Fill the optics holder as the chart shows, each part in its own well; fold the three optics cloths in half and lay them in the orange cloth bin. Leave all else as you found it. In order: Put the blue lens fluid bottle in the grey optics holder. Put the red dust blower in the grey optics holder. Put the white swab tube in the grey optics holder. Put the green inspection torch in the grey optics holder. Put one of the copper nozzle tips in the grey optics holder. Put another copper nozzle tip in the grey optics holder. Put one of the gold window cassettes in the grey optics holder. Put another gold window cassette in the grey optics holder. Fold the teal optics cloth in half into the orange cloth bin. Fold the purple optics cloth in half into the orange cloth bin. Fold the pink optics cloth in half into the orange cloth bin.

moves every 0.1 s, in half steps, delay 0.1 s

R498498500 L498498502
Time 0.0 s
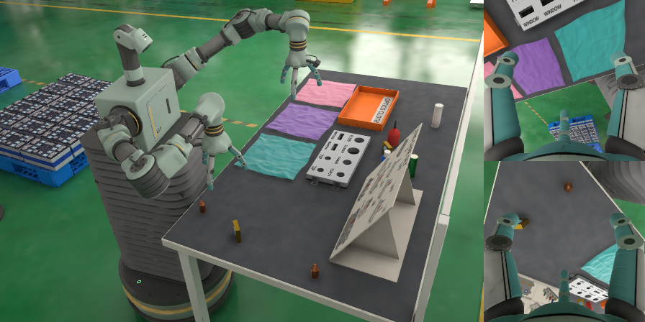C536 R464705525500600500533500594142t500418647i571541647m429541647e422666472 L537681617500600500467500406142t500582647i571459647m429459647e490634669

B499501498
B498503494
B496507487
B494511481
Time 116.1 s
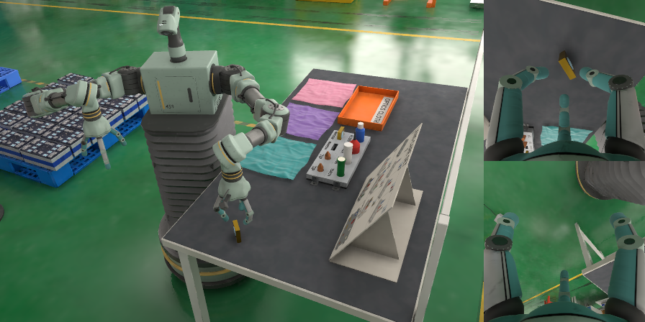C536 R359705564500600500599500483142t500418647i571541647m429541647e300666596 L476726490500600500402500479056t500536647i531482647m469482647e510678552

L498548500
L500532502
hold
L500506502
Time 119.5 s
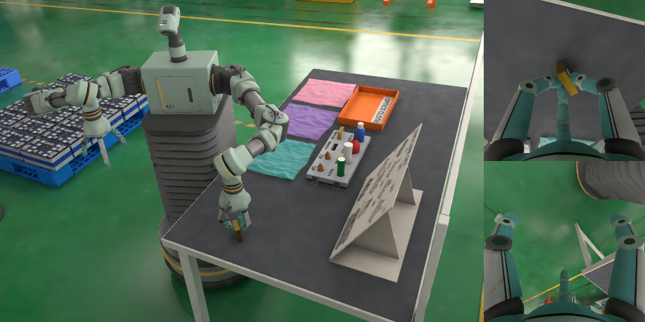C536 R359705564500600500599500483142t500418647i571541647m429541647e300666596 L476733490500600500402500479009t500518646i507493643m493493643e510682552

hold
L500484502
L500470502
L500450502
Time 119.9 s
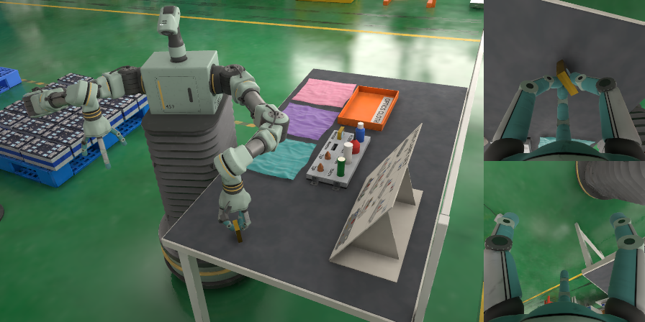C536 R359705564500600500599500483142t500418647i571541647m429541647e300666596 L476733490500600500402500479009t500518646i506493644m494493644e510681552

L504434506
L516422520500502500500
L530420538500506500500
L545438560500510500500
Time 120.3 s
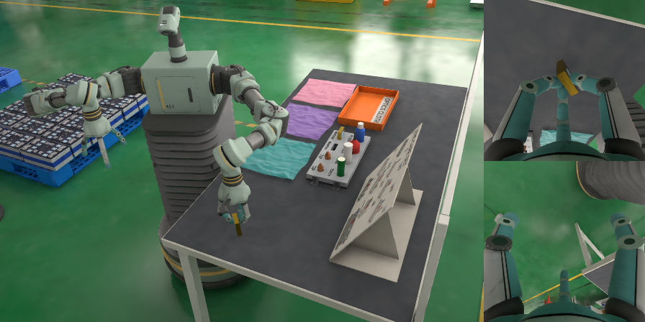C536 R359705564500600500599500483142t500418647i571541647m429541647e300666596 L477723491500600500402500479009t500518646i506493644m494493644e513675553

L557460579500512502500
L567480589500514502500e596506555
L569490593502516502500e592514557
L569496595502516502500e587514561
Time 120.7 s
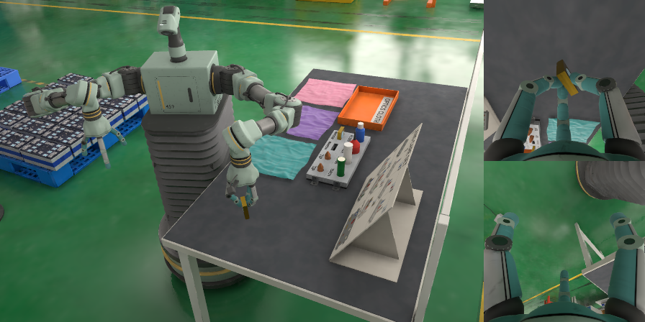C536 R359705564500600500599500483142t500418647i571541647m429541647e300666596 L486717502499600499401499486009t500518646i506493644m494493644e528674561

L569494595502516502500
L569496595502516502500
L569496595502516502500
L569494593502516502500
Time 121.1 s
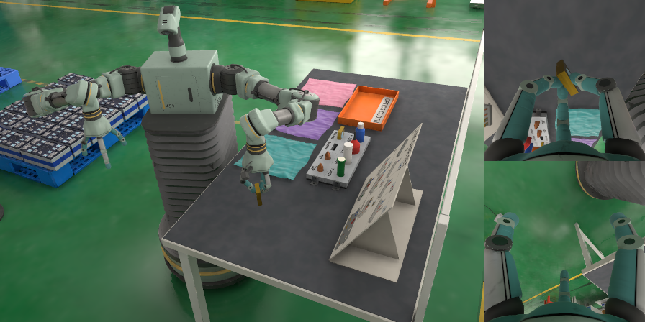C536 R359705564500600500599500483142t500418647i571541647m429541647e300666596 L497717517498600500400498495009t500518646i506493644m494493644e542675573

L569494593502516502500
L569494593502516502500
L567494593502516502500
L567494593500516502500
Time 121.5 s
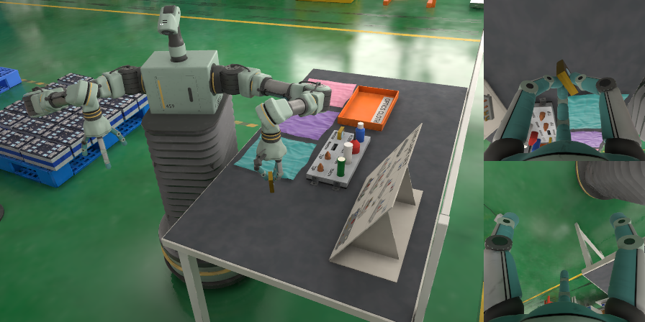C536 R359705564500600500599500483142t500418647i571541647m429541647e300666596 L509716531497600501400497503009t500518646i506493644m494493644e553675587

L567496593500516502500
L569496595500516502500
L569496595502516502500
L569494595502516502500
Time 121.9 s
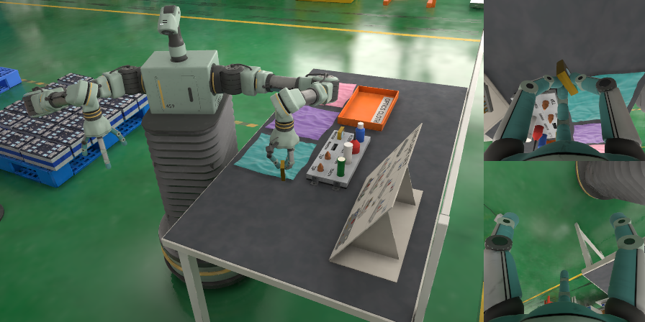C536 R359705564500600500599500483142t500418647i571541647m429541647e300666596 L520716545496600501401496512009t500518646i506493644m494493644e562675603

L567494593502516500500
L567494593502516500500
L567496593502516500500
L567496593502516502500
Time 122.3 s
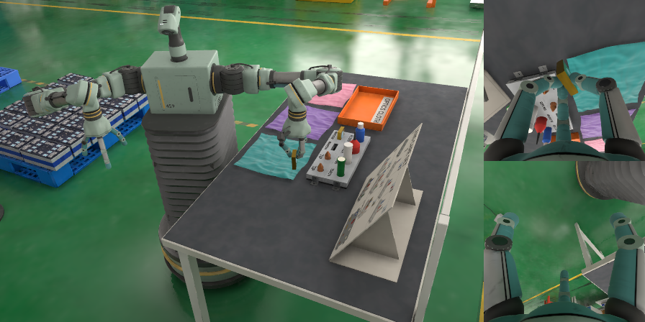C536 R359705564500600500599500483142t500418647i571541647m429541647e300666596 L531716560496600502402495521009t500518646i506493644m494493644e566675620

L567496595500516502500
L567494593500516502500e505498608
L567494595500516502500e499498606
L567494593502516502500e495496606
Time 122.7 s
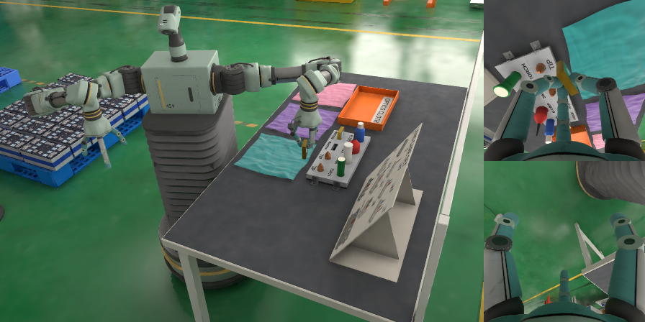C536 R359705564500600500599500483142t500418647i571541647m429541647e300666596 L542715574495600502405494529009t500518646i506493644m494493644e568674639

L569494593502516502500e489488604
L569494593502516500500e485486602
L571496591500516500500
L579502575500514500500
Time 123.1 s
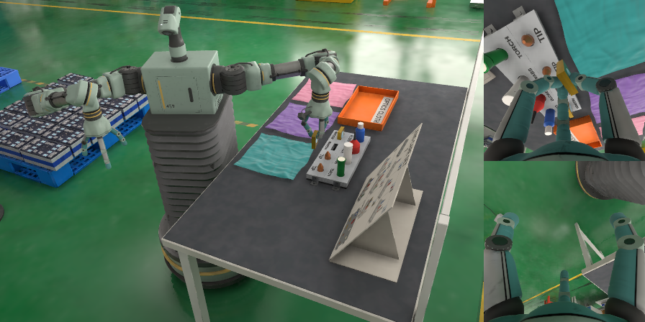C536 R359705564500600500599500483142t500418647i571541647m429541647e300666596 L553715588494600503408493538009t500518646i506493644m494493644e566673656

L588510555500514500500
L584522533502512500500
L572532517e498502508
L548540506
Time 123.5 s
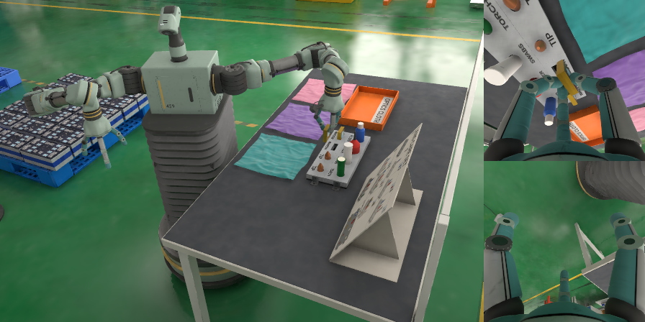C536 R359705564500600500599500483142t500418647i571541647m429541647e300666596 L566717596493600504411492544009t500518646i506493644m494493644e564670663

L526540502500502498500
L510534502
L502524502
hold
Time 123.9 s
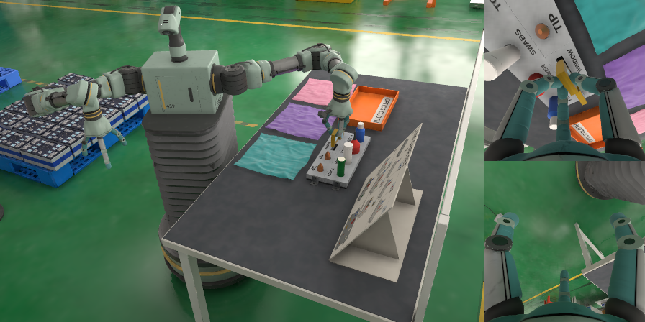C536 R359705564500600500599500483142t500418647i571541647m429541647e300666596 L571724597494600505411492545009t500518646i506493644m494493644e564673663

hold
hold
hold
hold
hold
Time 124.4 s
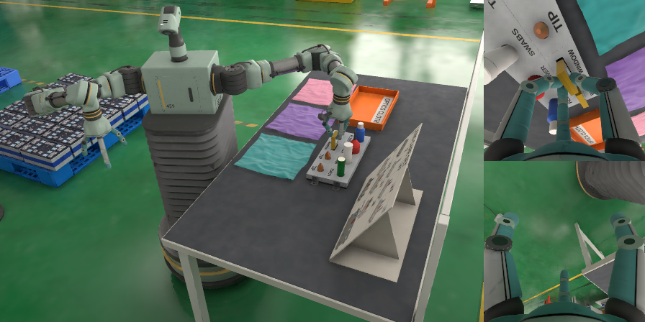C536 R359705564500600500599500483142t500418647i571541647m429541647e300666596 L571725597494600505411493546009t500518646i506493644m494493644e564673663

hold
hold
L496496502
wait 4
L500498500
L500502500498502502500
L500506498
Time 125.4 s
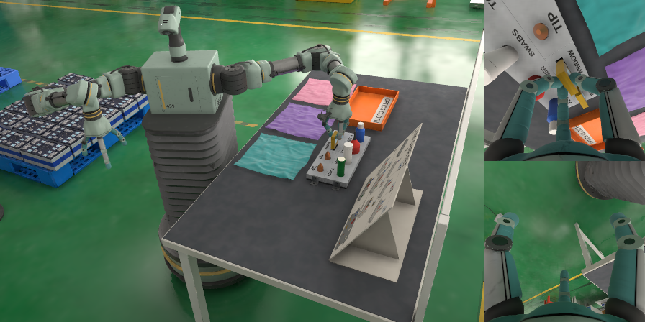C536 R359705564500600500599500483142t500418647i571541647m429541647e300666596 L571725596494600504411493546009t500518646i506493644m494493644e564673663

L498510500
L498510500500500500500
L498510502
L498510502
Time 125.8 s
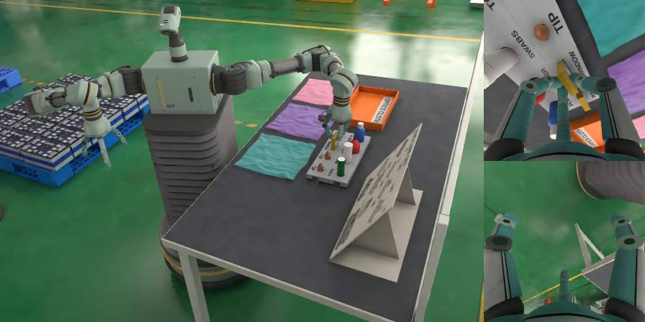C536 R359705564500600500599500483142t500418647i571541647m429541647e300666596 L571727596493600504412492546009t500518646i506493644m494493644e564674663

L498510502
L498510502
L498510502
L498510502
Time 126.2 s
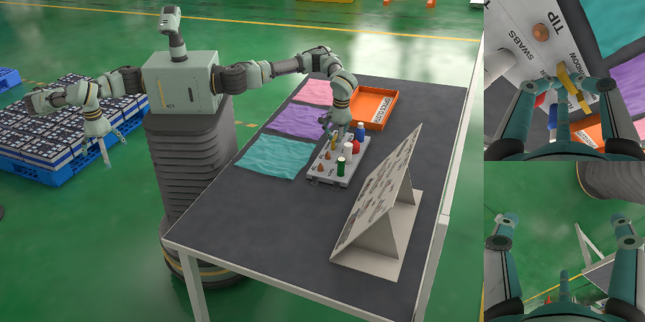C536 R359705564500600500599500483142t500418647i571541647m429541647e300666596 L571730596493600504412492546009t500518646i506493644m494493644e564675663

L498510502
L498510502
L498510504
L500508504
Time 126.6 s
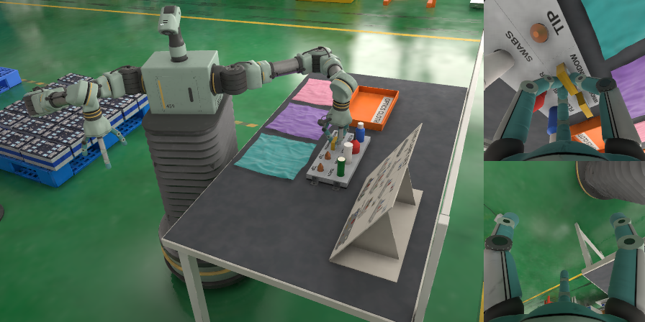C536 R359705564500600500599500483142t500418647i571541647m429541647e300666596 L571732596493600504412492546008t500518646i506493644m494493644e564676663

L498496502
L500496502
hold
hold
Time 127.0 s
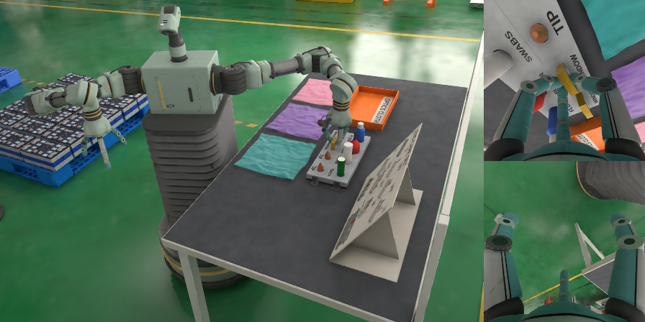C536 R359705564500600500599500483142t500418647i571541647m429541647e300666596 L571732596493600504412492546008t500518646i506493644m494493644e564675663

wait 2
Lt500489496i494507496m506507496
Lt500496498i497503498m502503498
Lt500501500i501500500m499500500
Lt500502500i502499500m498499500
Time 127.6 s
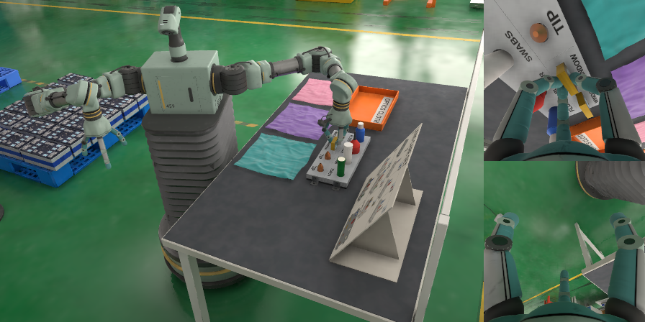C536 R359705564500600500599500483142t500418647i571541647m429541647e300666596 L571732596493600504412492546010t500519647i507493644m493492644e564675663

Lt500503500i503498500m497498500
Lt500503499i504498500m497498500
Lt500507499i511495501m489495501
Lt500505500i511496502m488496502
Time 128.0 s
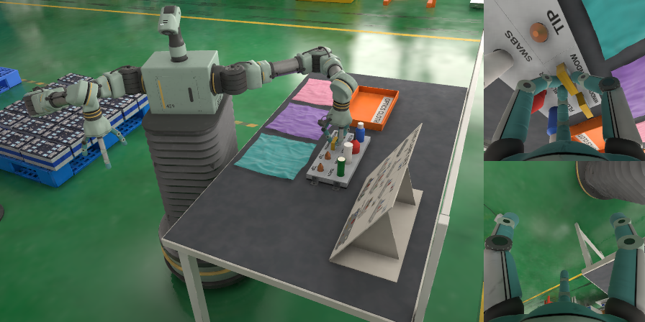C536 R359705564500600500599500483142t500418647i571541647m429541647e300666596 L571732596493600504412492546019t500523646i511490644m489490644e564675663

Lt500503500i510497502
Lt500500501i506499502m494499502
Lm497499501
Lm498500501
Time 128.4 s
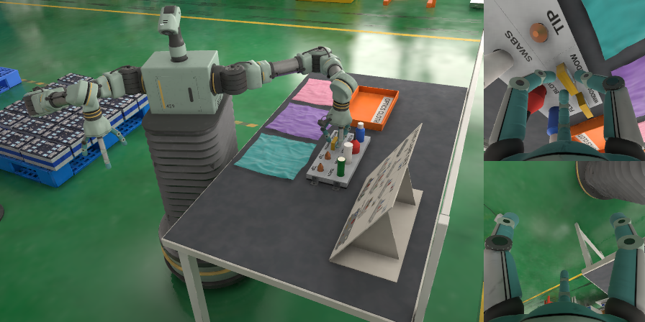C536 R359705564500600500599500483142t500418647i571541647m429541647e300666596 L571732596493600504412492546035t500526647i522487647m478487647e564675663

Li501500500
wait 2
L498484504500498498500t500506500i506497500m494497500
L496470504498496498500t500511500i510494500m490494500
L496448504496494496500
L492432504496492494500
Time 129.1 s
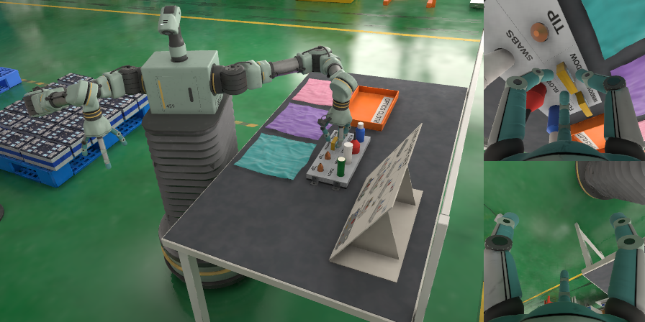C536 R359705564500600500599500483142t500418647i571541647m429541647e300666596 L571729596494600504411493545049t500533647i528484647m472484647e564674664

L486416508494488490500e496478508
L478412510494482490500
L478428512496472492500
L480452510498466496500
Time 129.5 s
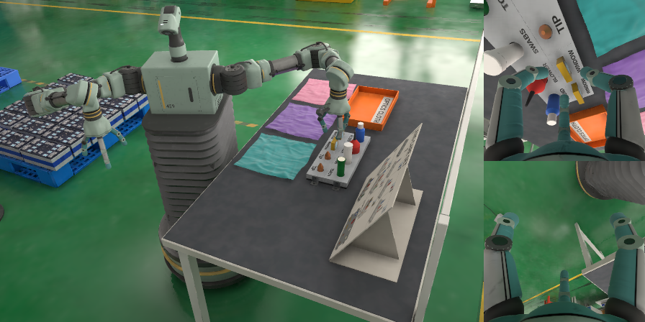C536 R359705564500600500599500483142t500418647i571541647m429541647e300666596 L569719597498600501408498540058t500537647i532482647m468482647e563671665

L482472510500460498500
L482484510500456500500
L480488510500456500500e502514498
L478488510500456500500
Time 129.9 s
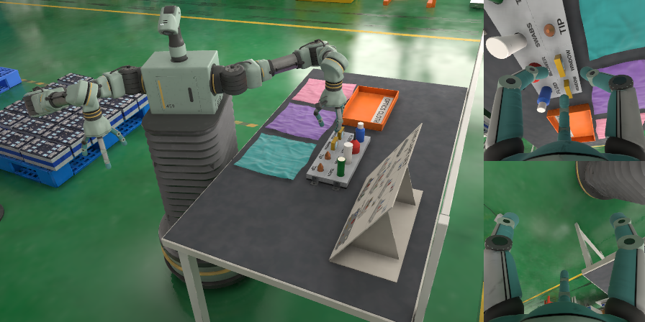C536 R359705564500600500599500483142t500418647i571541647m429541647e300666596 L566713598500600500402500518058t500537647i532482647m468481647e563670667

L476490510500456500500
L476492510500454500500
L474492512500454500500
L474492512500454500500
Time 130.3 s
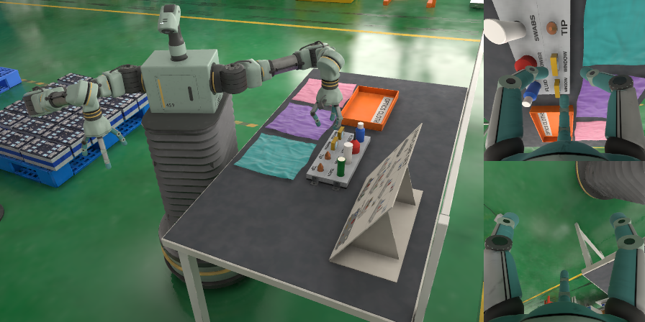C536 R359705564500600500599500483142t500418647i571541647m429541647e300666596 L562712599500600500400500493058t500537647i532482647m468481647e563673667

L474492512500456500500
L474494512500456500500
L474494512500456500500
L474494512500456500500
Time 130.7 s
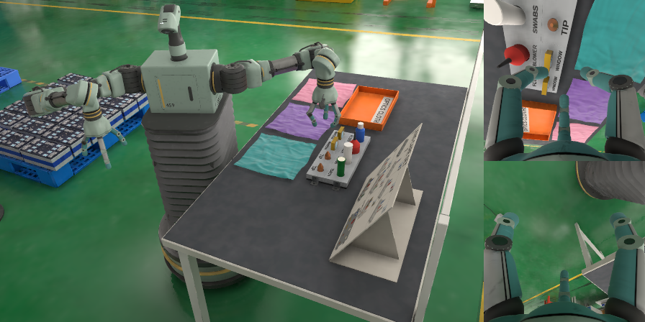C536 R359705564500600500599500483142t500418647i571541647m429541647e300666596 L559711601500600500405500469058t500537647i532482647m468481647e563674668

L474492512500456500500
L474492512500456500500e498498504
L474492510500456500500e498492506
L474494512500456500500
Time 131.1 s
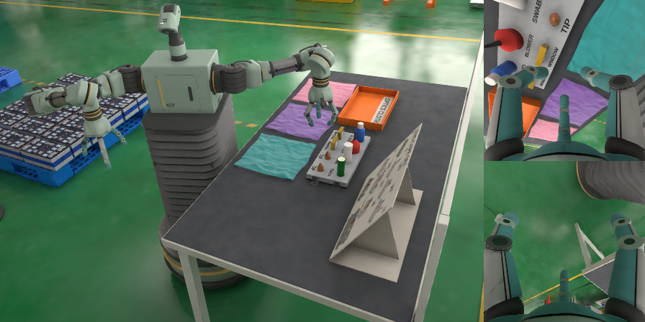C536 R359705564500600500599500483142t500418647i571541647m429541647e300666596 L555710602500600500413500450058t500537647i532482647m468481647e563675668

L474492510500456500500
L476492512500456500500e500498504
L476494510500458500500e500496502
L480494510500464500500
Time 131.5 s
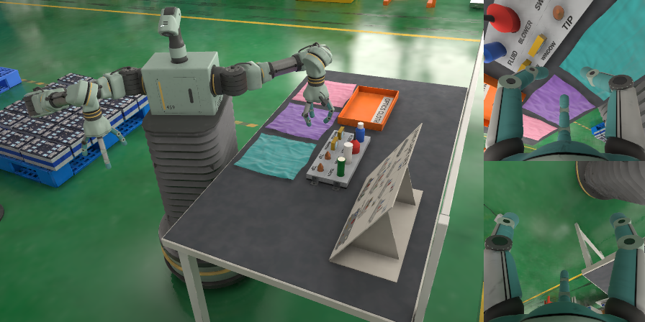C536 R359705564500600500599500483142t500418647i571541647m429541647e301666596 L551709604500600500430500429058t500537647i532482647m468481647e562674669

L482496508498470500500
L486494508498476500500
L490496506500484500500e500496504
L492496504500490500500e500492502
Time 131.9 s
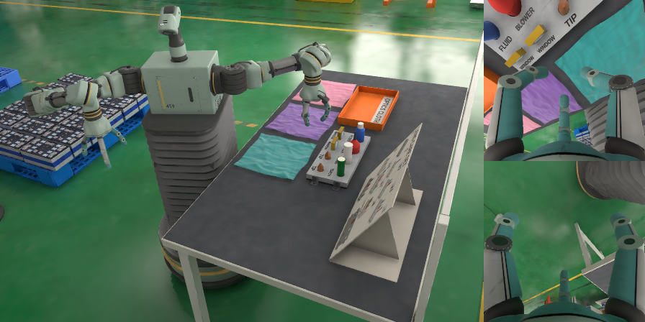C536 R359705564500600500599500483142t500418647i571541647m429541647e300666596 L548709605500600500443500418058t500537647i532482647m468481647e562674670

L494496504500494500500e498486500
Le500496498
hold
L500496502
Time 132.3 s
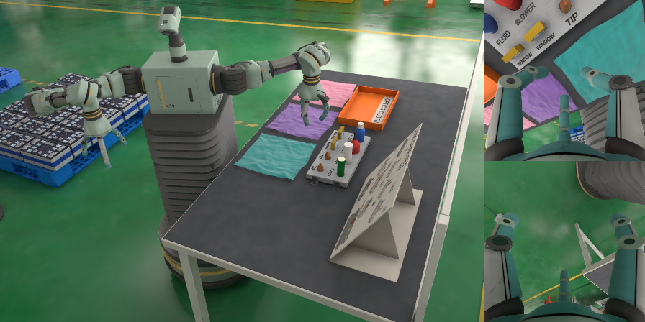C536 R359705564500600500599500483142t500418647i571541647m429541647e301666596 L548709605500600500446500416058t500537647i532482647m468481647e562673670

L500498502
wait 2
L498498500
B500500501
L496498498 B500500502
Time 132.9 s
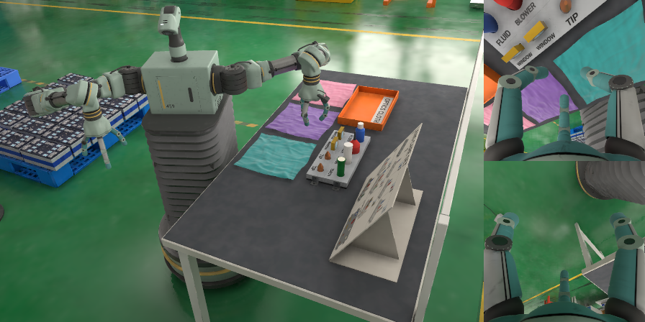C536 R359705564500600500599500483142t500418647i571541647m429541647e301666596 L548709605500600500446500416058t500537647i532482647m468481647e562673670

L496496496500502500500 B500500503
L496496492 B500500504
L496496490 B499500505
L494498488500504500500 B499499505
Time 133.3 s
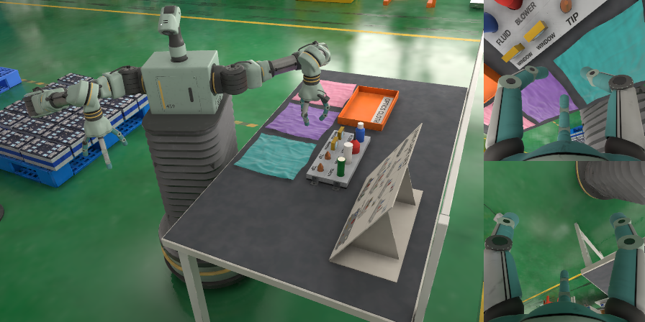C536 R360705563500600500599500484142t500418647i571541647m429541647e301666595 L548709605500600500446500416058t500537647i532482647m468481647e562673670

L494498488 B499499506
L492498486500504500500 B500500507
L492496484500504500500 B500500508
L492498480500504500500 B499499508
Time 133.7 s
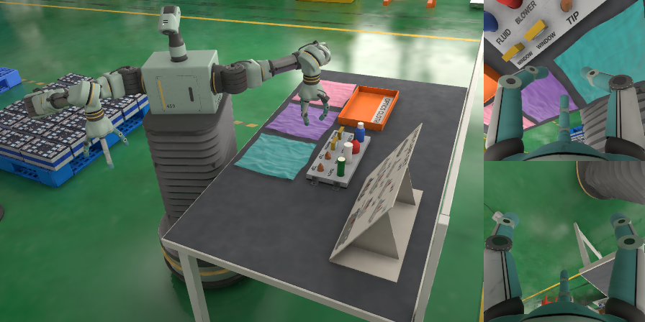C536 R362705562500600500599500486142t500418647i571541647m429541647e302666593 L548709605500600500446500416058t500537647i532482647m468481647e563673670

L490498478500504500500 B499499509
L488496478498506500500 B499500510
L488496476498506500500 B499500511
L490498472500506500500 B499499511
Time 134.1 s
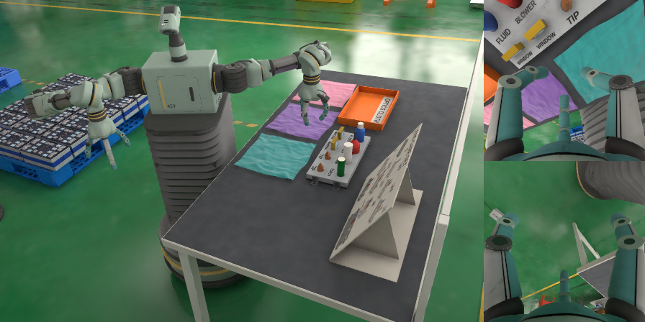C536 R365705561500600500599500489142t500418647i571541647m429541647e304666590 L548709606500600500446500416058t500537647i532482647m468481647e564673670

L488498472500506500500 B499499512
L486496468500508500500 B499499513
L486496468500508500500 B499499514
L486496466500508500500 B499499514
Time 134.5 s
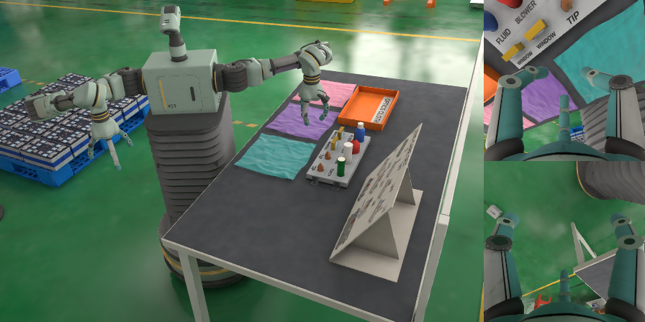C536 R368705559500600500600500493142t500418647i571541647m429541647e306666586 L548709606500600500446500416058t500537647i532482647m468481647e565672670

L484498464500508500500 B499500515
L484498462500508500500 B499500515
L484498460500508500500 B499499516
L484496458498510500500e513504442 B498499517
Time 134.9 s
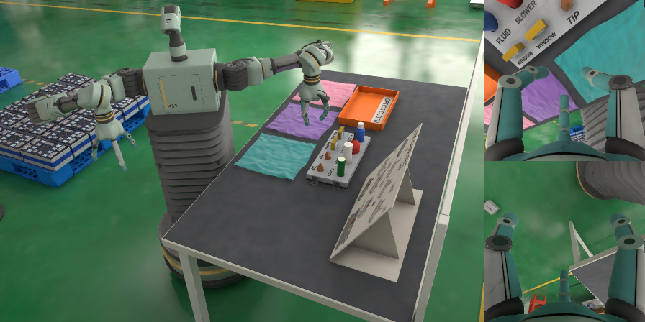C536 R372705557500600500600500497142t500418647i571541647m429541647e309666581 L548709605500600500446500416058t500537647i532482647m468481647e566672670

L482496456498510500500e515510442 B498499518
L480496456498510500500 B499499518
L480498454500510500500 B499499519
L480498450500510498500 B498499519
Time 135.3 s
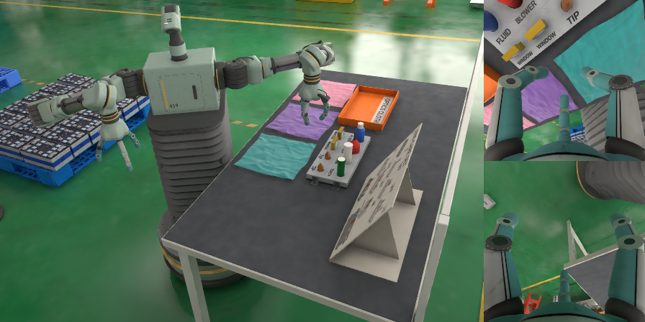C536 R378705555500600500600500503142t500418647i571541647m429541647e313666575 L548709606500600500446500416058t500537647i532482647m468481647e567673669

L480498450500512500500 B498499520
L480496452500512500500 B498498520
L478496450500512500500 B498498521
L478496446500512500500 B498499521
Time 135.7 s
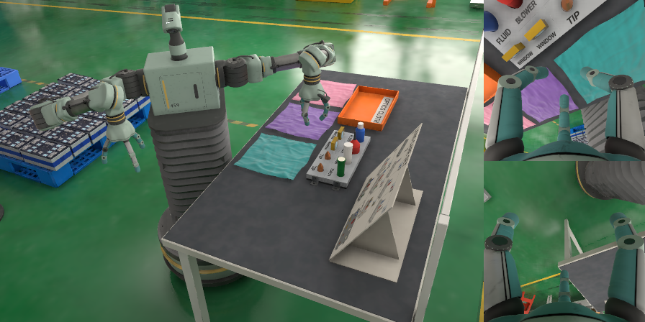C536 R383705553500600500600500509142t500418647i571541647m429541647e318666570 L548709606500600500446500416058t500537647i532482647m468481647e568673669

L476496444500512500500 B499499522
L478498444500512500500 B499499522
L477498442498512500500 B498499523
L477498442498512500500 B498499523
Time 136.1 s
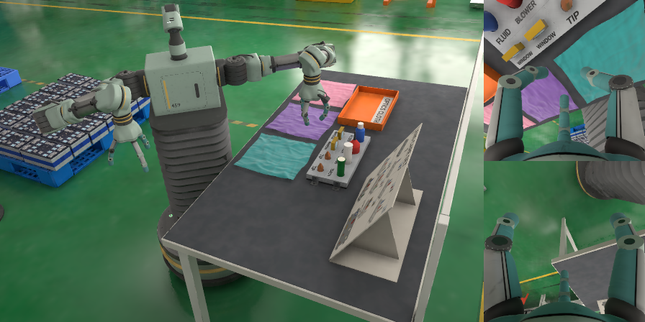C536 R390705551500600500599500515142t500418647i571541647m429541647e324666563 L548709605500600500446500416058t500537647i532482647m468481647e568674668

L476496444498514500500 B498498523
L475496442500514500500 B498498523
L475496438500514500500 B498499524
L475498438500514500500 B498499525
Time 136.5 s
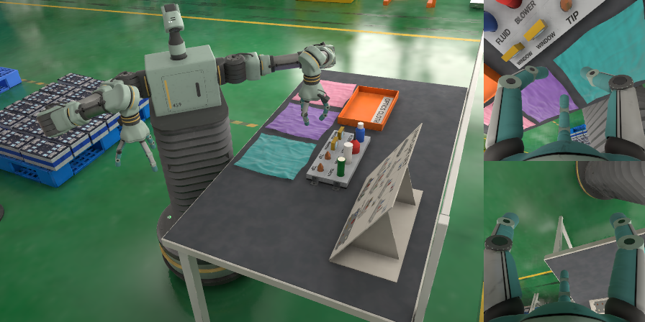C536 R396705550500600500597500522142t500418647i571541647m429541647e330666558 L548709605500600500446500416058t500537647i532482647m468481647e568675668

L477498436500512500500 B498499525
L475498438500514500500 B498498525
L473496436498514498500 B498498525
L473496436498514498500 B498499525
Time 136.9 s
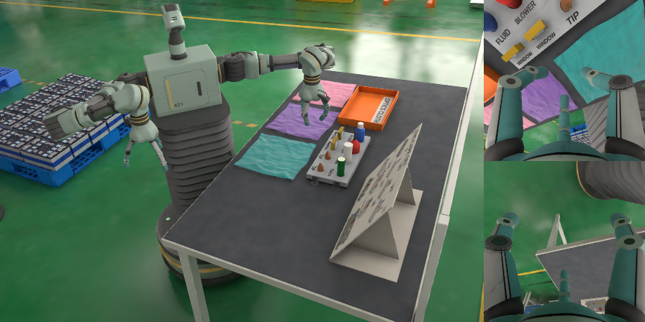C536 R404705549500600500595500530142t500418647i571541647m429541647e337666552 L548709605500600500446500416058t500537647i532482647m468481647e567675668

L473496434500514500500 B498499525
L475498434500514500500 B498498525
L475498434500514500500 B498498526
L473496434500514500500 B498499526
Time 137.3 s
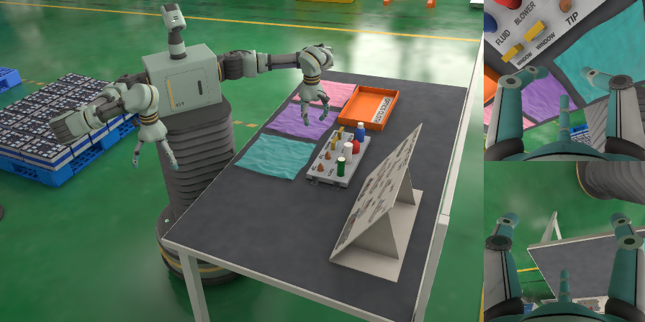C536 R412705549500600500593500537142t500418647i571541647m429541647e345666546 L548709605500600500446500416058t500537647i532482647m468481647e565675668

L473496434498514500500 B498499526
L473496434498516500500 B498499526
L473498434498516500500 B498498526
L473498434500514498500 B498498526
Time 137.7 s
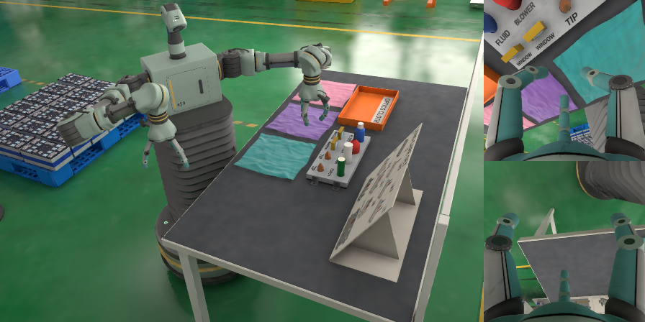C536 R420705549500600500590500544142t500418647i571541647m429541647e353666541 L548709605499600500445500416058t500537647i532482647m468481647e563675669

L473498434500514498500 B498498526
L473496434500514500500e489504424 B498499526
L475496436500514500500 B498499525
L475498436500514500500 B498499525
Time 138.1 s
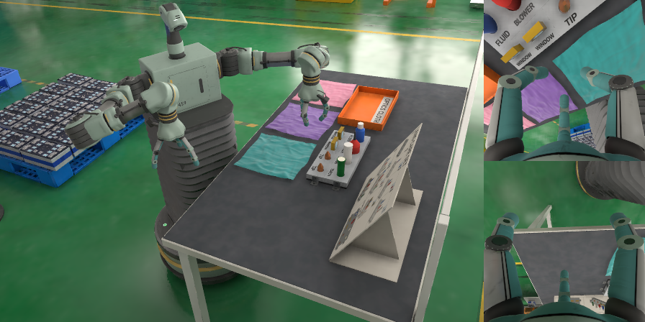C536 R426705550500600500587500550142t500418647i571541647m429541647e359666538 L548709604500600500445500416058t500537647i532482647m468481647e561674669

L473498436500514500500 B498498525
L473496434498514500500 B498498526
L473496436498514500500 B498499525
L475496436498514500500 B498499525
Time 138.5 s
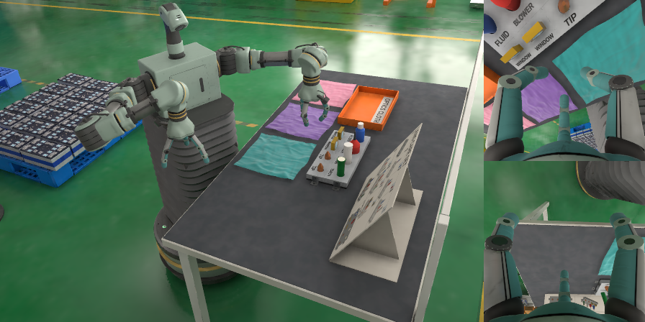C536 R435705552500600500582500557142t500418647i571541647m429541647e370666534 L547709604500600500445500416058t500537647i532482647m468481647e557674670

L477498438500514500500 B498499524
L475498438500514500500 B498498524
L473498438500514498500 B498498524
L473496438500514498500 B498499524
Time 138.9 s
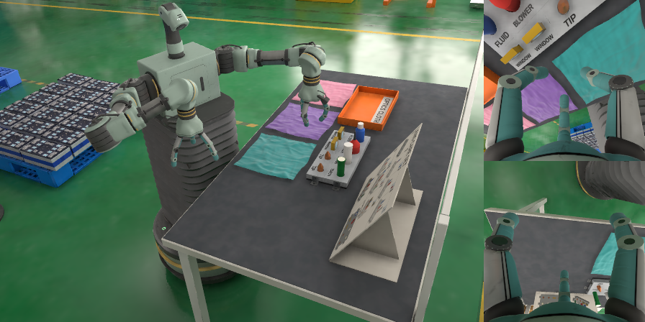C536 R442705554500600500578500563142t500418647i571541647m429541647e379666531 L547709604499600500445500416058t500537647i532482647m468481647e553673670

L475496440498514498500 B498499524
L477498442498512500500 B498499523
L476498444500512500500 B498499523
L476498444500512500500 B498499522
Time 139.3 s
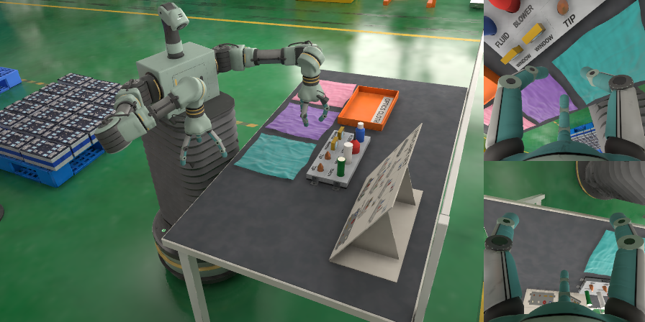C536 R448705556500600500574500568142t500418647i571541647m429541647e385666529 L547709604500600500445500416058t500537647i532482647m468481647e551672671

L478496444500512500500e481502436 B498498522
L478496446498512500500e483502442 B498498521
L476498446498512500500e482502444 B498499521
L478498448500512500500e481496442 B498499520
